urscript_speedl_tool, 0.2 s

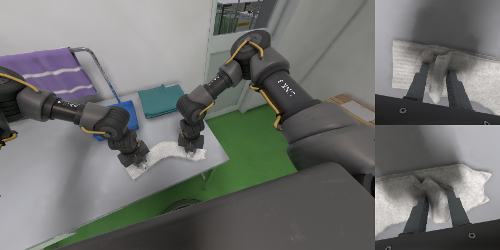R 16 581 289, -1 100 0, 99 1 -14, 30. L -223 582 229, 0 100 0, 75 0 66, 30. Base. Head -15 52. Camera 1400, 0 79 62, 100 0 0

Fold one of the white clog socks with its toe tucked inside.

speedl(in_tool([0.003, 0.019, 0.001, 0.00, 0.00, 0.00]), a=5) # right
rq_move(167) # right
speedl(in_tool([0.004, -0.021, 0.002, 0.00, 0.00, 0.00]), a=5) # left
rq_move(167) # left
set_base([0.000, 0.000, 0.00])
set_head([0.00, 0.00])
